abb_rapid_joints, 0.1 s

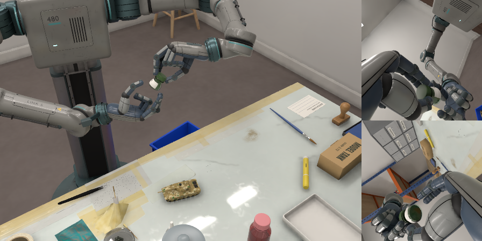R joints 85 27 67 102 88 -43 -4, 469 177 978, -5 67 74, 36 71 -61, 50, tips 15 15 122, 24 80 123, 7 80 123, -9 31 78, -18 32 70. L joints 109 74 72 90 25 -105 -76, 463 219 1020, 7 -68 -73, 43 68 -59, 20, tips 14 -29 122, 24 -61 122, 6 -67 123, -8 -29 64, -17 -31 57. Torso joints 718. Camera 1303 -7 1565, -74 24 -63, 32 95 -1
T_ROB_R: MoveAbsJ [84.9,27.2,66.8,102.4,88.3,-42.9,-3.6], vmax, fine, tool0;
T_ROB_R: g_MoveTo 50.3;
T_ROB_R: Set_thumb [15.1,14.8,121.5];
T_ROB_R: Set_index [23.8,80.0,122.6];
T_ROB_R: Set_middle [6.5,80.2,122.6];
T_ROB_R: Set_ring [-9.1,31.4,78.2];
T_ROB_R: Set_little [-18.2,32.1,70.0];
T_ROB_L: MoveAbsJ [109.2,73.7,72.0,89.9,24.9,-104.9,-76.4], vmax, fine, tool0;
T_ROB_L: g_MoveTo 19.8;
T_ROB_L: Set_thumb [14.1,-29.3,121.8];
T_ROB_L: Set_index [24.4,-61.4,122.2];
T_ROB_L: Set_middle [6.5,-66.7,123.0];
T_ROB_L: Set_ring [-7.6,-28.6,64.2];
T_ROB_L: Set_little [-16.9,-30.5,56.8];
Set_torso [718.1];

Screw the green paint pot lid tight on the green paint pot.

T_ROB_R: MoveAbsJ [86.1,31.3,63.9,104.5,84.2,-44.8,-3.3], vmax, fine, tool0;
T_ROB_R: g_MoveTo 50.5;
T_ROB_R: Set_thumb [14.9,14.5,121.2];
T_ROB_R: Set_index [24.1,80.6,122.1];
T_ROB_R: Set_middle [6.5,80.1,122.7];
T_ROB_R: Set_ring [-9.2,31.1,77.5];
T_ROB_R: Set_little [-17.8,32.5,70.8];
T_ROB_L: MoveAbsJ [110.9,76.3,71.4,90.0,22.3,-105.3,-73.0], vmax, fine, tool0;
T_ROB_L: g_MoveTo 4.4;
T_ROB_L: Set_thumb [16.7,-43.3,117.8];
T_ROB_L: Set_index [23.8,-59.5,121.7];
T_ROB_L: Set_middle [6.4,-54.8,118.9];
T_ROB_L: Set_ring [-7.7,-28.9,63.1];
T_ROB_L: Set_little [-16.1,-30.6,57.9];
